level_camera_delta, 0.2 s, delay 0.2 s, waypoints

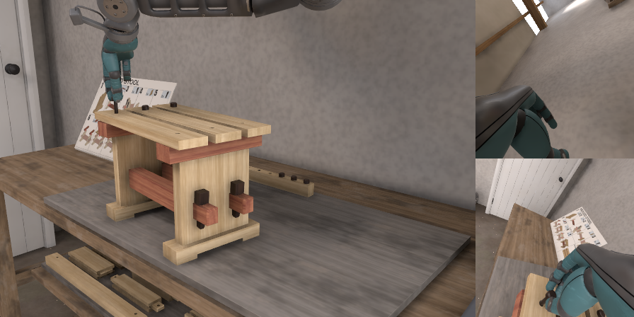R -259 128 955, 0 100 3, -34 -3 94, 7, tips 14 36 124, 23 59 125, 6 57 124, -11 43 55. L 82 -565 1270, 70 0 72, -63 47 62, 22, tips 16 -21 124, 15 -72 125, 7 -43 74, -10 -40 66. Base. Camera 422, 0 27 96, 100 0 0

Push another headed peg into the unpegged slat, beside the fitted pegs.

R498501502500500500493t502512496i498491497m500497499r500500500 L500500500
